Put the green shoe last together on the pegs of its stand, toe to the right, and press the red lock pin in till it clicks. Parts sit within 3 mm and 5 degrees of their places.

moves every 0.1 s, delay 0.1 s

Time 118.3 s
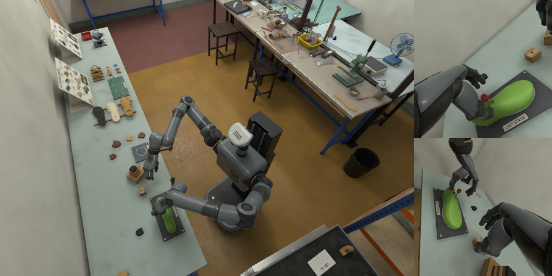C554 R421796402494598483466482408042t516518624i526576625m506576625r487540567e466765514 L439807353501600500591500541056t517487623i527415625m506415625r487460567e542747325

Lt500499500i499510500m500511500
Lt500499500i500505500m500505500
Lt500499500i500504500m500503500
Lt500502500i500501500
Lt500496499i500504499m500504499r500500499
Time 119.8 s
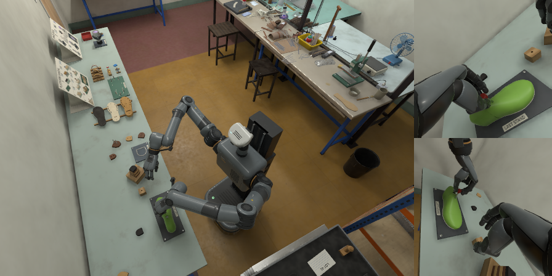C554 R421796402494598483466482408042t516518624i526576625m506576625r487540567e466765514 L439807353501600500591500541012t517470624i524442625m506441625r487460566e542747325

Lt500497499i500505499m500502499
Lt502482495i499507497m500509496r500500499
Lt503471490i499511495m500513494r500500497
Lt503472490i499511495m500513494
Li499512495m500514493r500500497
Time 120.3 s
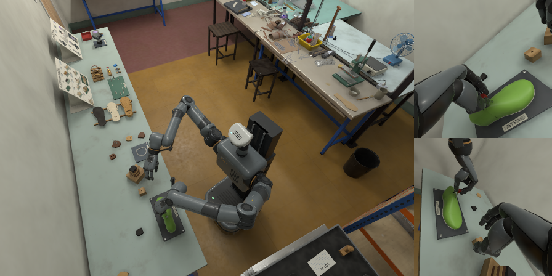C554 R421796402494598483466482408042t516518624i526576625m506576625r487540567e466765514 L439807353501600500591500541008t517468623i524446625m506442625r487460564e542747325

Lr500500497
hold
Lr500500497
hold
L500501500r500499497
L500502500
L500504500
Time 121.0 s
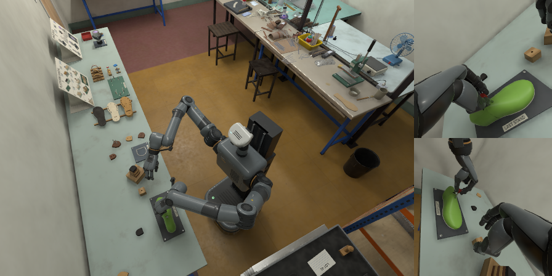C554 R421796402494598483466482408042t516518624i526576625m506576625r487540567e466765514 L439807353500600500591500541007t517468623i524446624m506442625r487459559e542747325

L500505500t504471488i499514494m500516492r500499498
L501507500t504468486i499515493m500518491
L500508499t505465483i499517492m500520490r500499499
L500508499
L501508500m500520489
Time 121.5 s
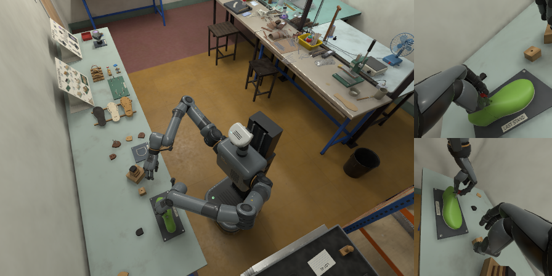C554 R421796402494598483466482408042t516518624i526576625m506576625r487540567e466765514 L439809353500600500591500541007t517467623i524446624m506442625r486458556e541748325

L501510500
L500511499
L500513499
L500513499
L500512499
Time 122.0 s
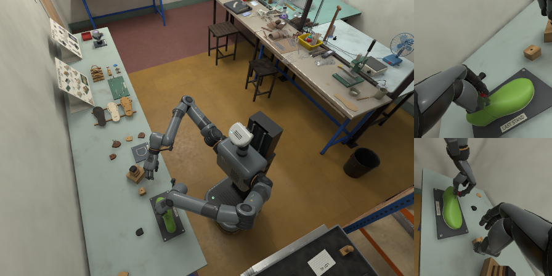C554 R421796402494598483466482408042t516518624i526576625m506576625r487540567e466765514 L439811353500600500591500541006t517467623i524446624m506442625r486457556e541748324

L500512500
L501512499
L501512499
L500512499
L500512499
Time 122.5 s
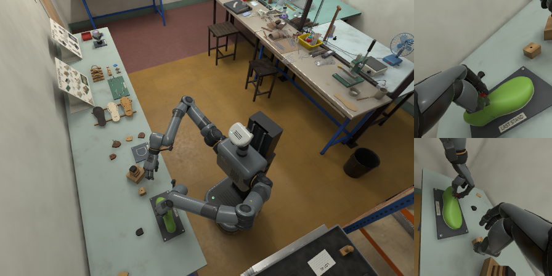C554 R421796402494598483466482408042t516518624i526576625m506576625r487540567e466765514 L439814353500600500591500541006t517467623i524446624m506442625r486457556e541749324

L501511499
hold
L500508499
hold
hold
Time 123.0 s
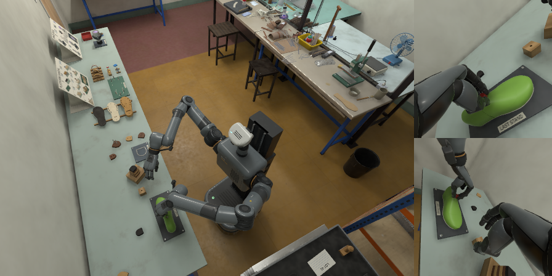C554 R421796402494598483466482408042t516518624i526576625m506576625r487540567e466765514 L439815353500600500591500541006t517467623i524446624m506442625r486457556e540750324

hold
L501503499t502482493i499509496m500511495
L501501500t500499500i500501500m500501500
L500500500t500501500i500499500m500499500
Lt500501500i500498500m500498500
Lt500501500i500498500m500498500
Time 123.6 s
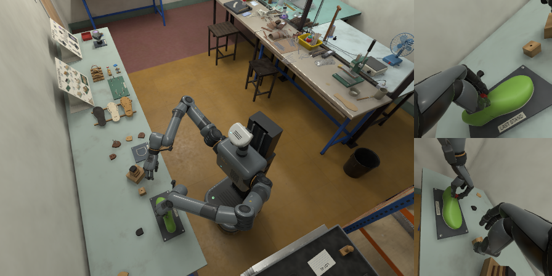C554 R421796402494598483466482408042t516518624i526576625m506576625r487540567e466765514 L439815353500600500591500541010t517469624i524445625m506441625r486457556e540750324

Lt500502500i500497500m500498500
Lt500507500i501488500m500492499r500501504
Lt500512500i502482500m500486499r500502506
Lt500515500i502481500m500484500r500502507
Lt500516500i502483500m500483500r500501505
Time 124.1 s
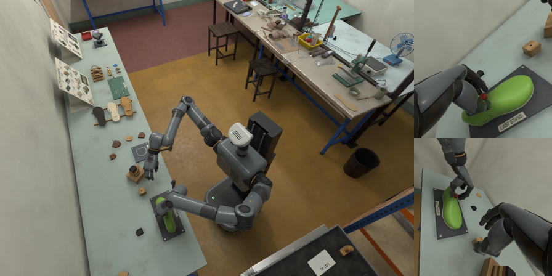C554 R421796402494598483466482408042t516518624i526576625m506576625r487540567e466765514 L439816353501600500591499541027t517476624i525433625m506432624r487459560e540750324

L500494500t500516500i501485500m500485500r500500504
L500486500t500510500
L501473499
L502461498t500501500m500498500r500500501
L507454492e514486501
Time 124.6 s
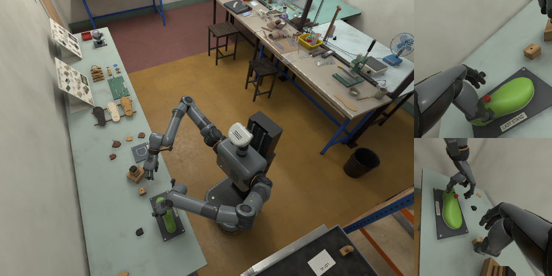C554 R421796402494598483466482408042t516518624i526576625m506576625r487540567e466765514 L439809353501600500591500541067t517495624i527412625m506412625r487460566e542748324

L513454484
L518458477
L520465475500500500500
L517472478
L512481485
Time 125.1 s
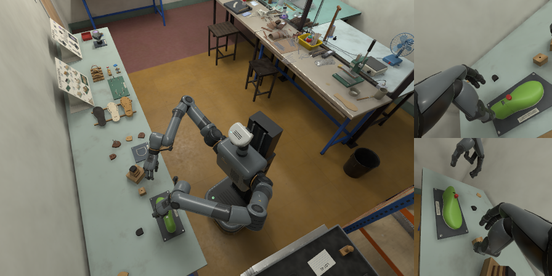C554 R421796402494598483466482408042t516518624i526576625m506576625r487540567e466764514 L446786344500600500591500541068t517496624i527412625m506411625r487460567e553743322

L506489492
L502496497
hold
hold
hold
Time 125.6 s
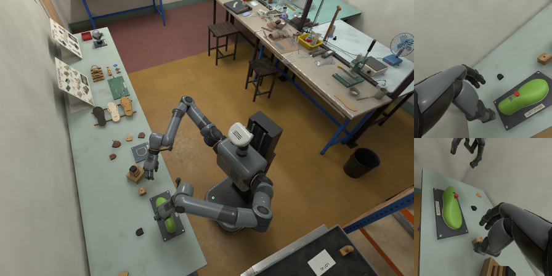C554 R421796402494598483466482408042t516518624i526576625m506576625r487540567e466764514 L450780339500600500591500541068t517496624i527412625m506411625r487460567e557743321

hold
hold
hold
hold
hold
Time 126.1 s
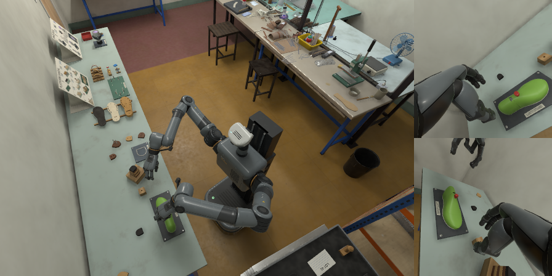C554 R421796402494598483466482408042t516518624i526576625m506576625r487540567e466764514 L450780339500600500591500541068t517496624i527412625m506411625r487460567e556743321

hold
hold
hold
hold
hold
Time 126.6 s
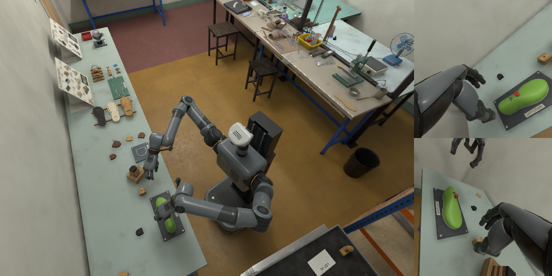C554 R421796402494598483466482408042t516518624i526576625m506576625r487540567e466764514 L450780339500600500591500541068t517496624i527412625m506411625r487460567e556743321

done
